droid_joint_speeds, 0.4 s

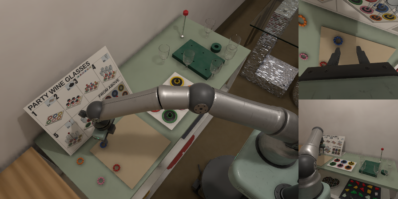R joints -29 66 16 47 -16 68 18, 623 401 57, 0 0 -100, 39 -92 0, 46. Torso joints 509. Camera 232 568 976, 35 -40 -85, -76 -65 -1

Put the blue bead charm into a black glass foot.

[-0.16, 0.30, 0.00, -0.60, 0.00, 0.30, -0.05, 0.59, 0.000]
